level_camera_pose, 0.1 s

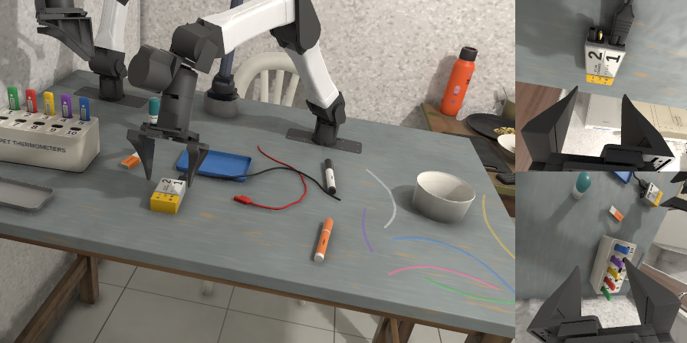R -328 356 1044, 21 91 -37, 39 -42 -82, 75. L -106 485 774, -7 86 -50, 99 -1 -15, 75. Camera 550, 6 50 86, 99 -12 0
R418589511521591463539458418075 L474621443493586450599499485075

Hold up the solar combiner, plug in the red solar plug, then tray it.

R418589511522590463544457421075 L472622443496587451599498488075
